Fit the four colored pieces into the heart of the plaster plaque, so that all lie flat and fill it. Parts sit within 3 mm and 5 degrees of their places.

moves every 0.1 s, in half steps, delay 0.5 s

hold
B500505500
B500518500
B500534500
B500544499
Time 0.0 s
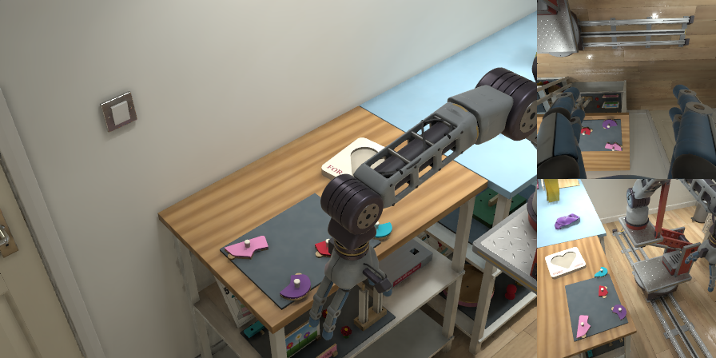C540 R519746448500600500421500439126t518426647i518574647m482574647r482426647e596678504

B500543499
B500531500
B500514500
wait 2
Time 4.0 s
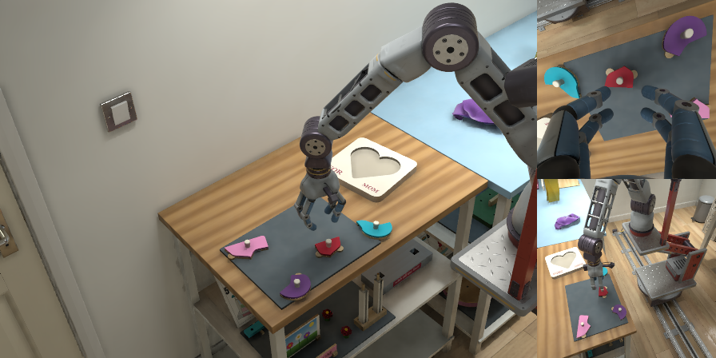C540 R511796562500600499408500460042t518471647i518529647m482529647r482472647e578667549

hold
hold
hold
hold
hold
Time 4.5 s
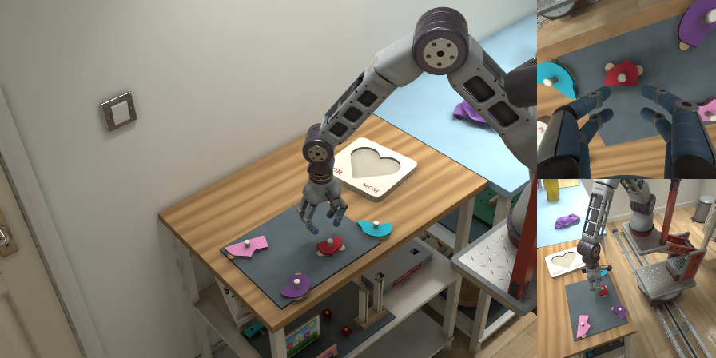C540 R512803565500600500408500461042t518471647i518529647m482529647r482472647e574670552

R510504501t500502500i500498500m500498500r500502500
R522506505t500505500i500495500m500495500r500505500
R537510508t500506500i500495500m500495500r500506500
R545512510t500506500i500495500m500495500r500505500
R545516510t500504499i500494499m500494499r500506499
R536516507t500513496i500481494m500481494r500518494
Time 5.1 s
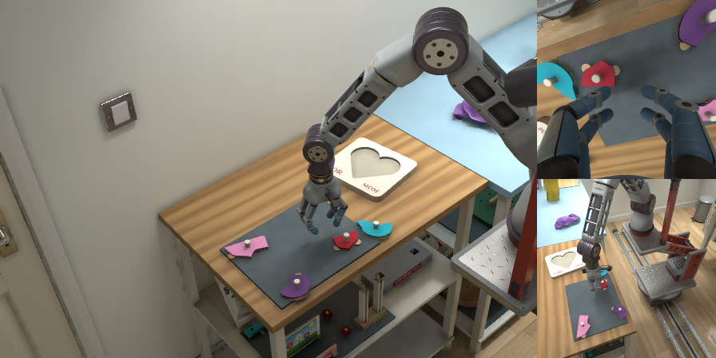C540 R512803565500600500408500461042t518471647i518529647m482529647r482472647e574670552

R520514504t500501500i500499500m500499500r500501500
R508510502i500503501m500503501
R502508501t500494502
hold
hold
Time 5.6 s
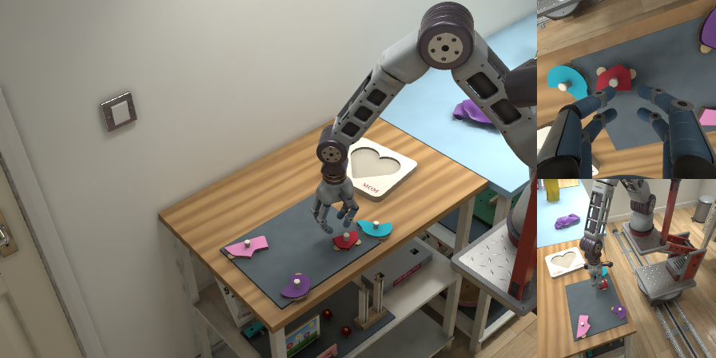C540 R521806567500600500408500461028t518478647i518523647m482523647r482478647e577668554

hold
hold
R505510504
R511520506
R509528505
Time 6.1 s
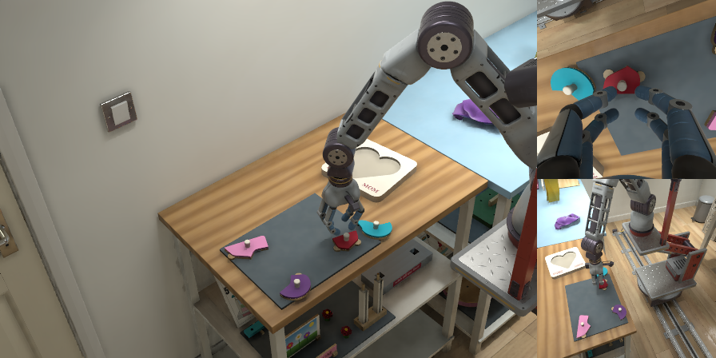C540 R524808568500600500408500461025t518479647i518520646m482520646r482480647e577668554

R504532501t500502500i500499500m500499500r500502500
R502528501t500505500i500496500m500496500r500505500
R503518499t500505500
Rt500505500i500496500m500496500r500505500
R500502500t500505500i500496500m500496500r500505500
Rt500505500i500496500m500496500r500505500
Rt500501500i500496500m500496500r500505500
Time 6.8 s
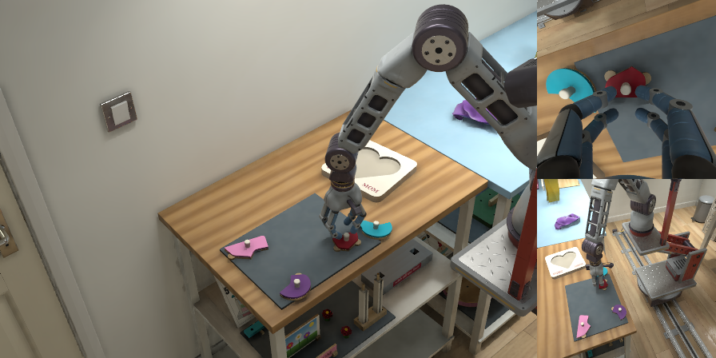C540 R526814569500600500408500461025t518479647i518520646m482520646r482480647e574671556

Rt500499500i500501500m500496500r500505500
Ri500501500m500496501r500505500
Rm500496501r500505500
Rm500495500r500505500
Rt500502499i500499499r500501499
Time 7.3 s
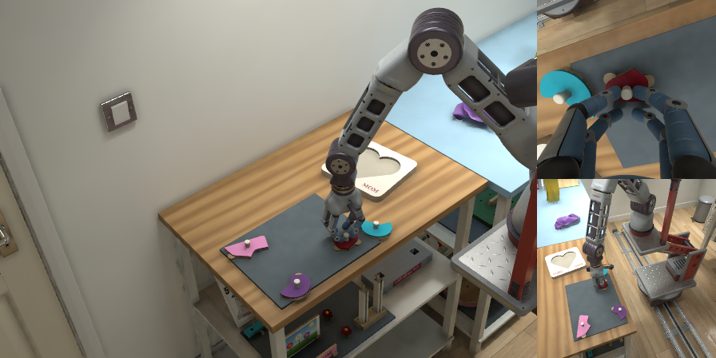C540 R526816569500600500408500461013t518487647i518516647m482514646r482487647e573672556

Rt500507497i500491497m500492496r500508496
Rt500512495i500483493m500485492r500515492
Rt500514494i500479491m500481489r500519489
R500498500r500519490
R500484500
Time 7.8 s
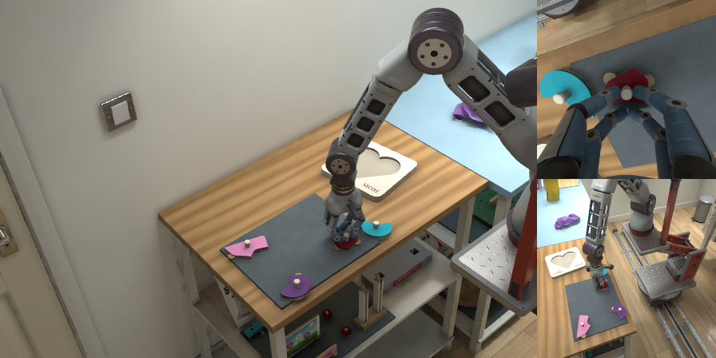C540 R526816569500600500408500461015t518486647i518516647m482509647r482494647e573672556

R500468500498498499500i500482492m500482491
R502450507498492499500
R502440520500482500500
R508440542500472500500
R514450567500466500500
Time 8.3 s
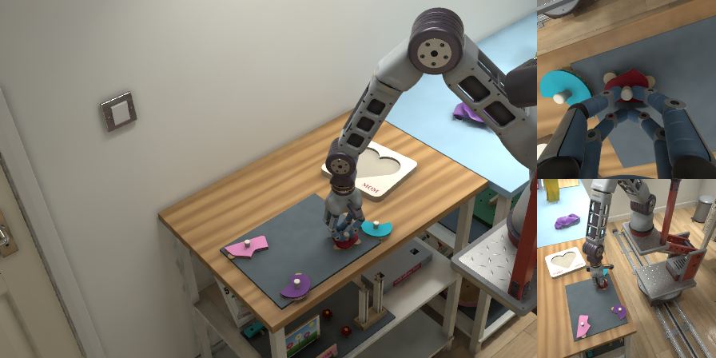C540 R526816569500600500408500461009t518488646i518513646m482506646r482496645e573672556

R518470583500462500500
R518486590501462498500
R519496592501462498500
R521498593500462500500
R520500595500462500500
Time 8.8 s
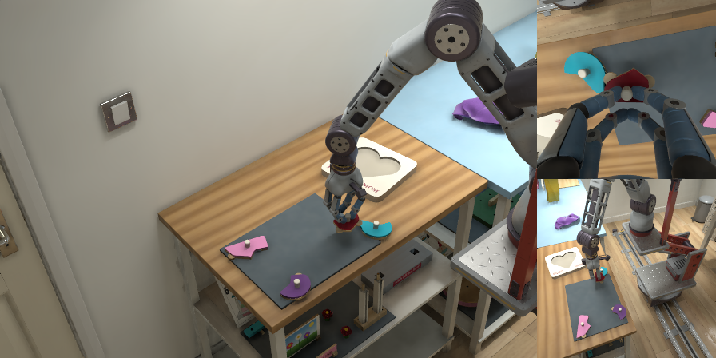C540 R527802575500600499415500447009t518489646i518513646m482506646r482496645e581666557

R518502594502462501500
R519500592502460501500
R519500592501460498500
R519500592501462498500
R519500592502462501500
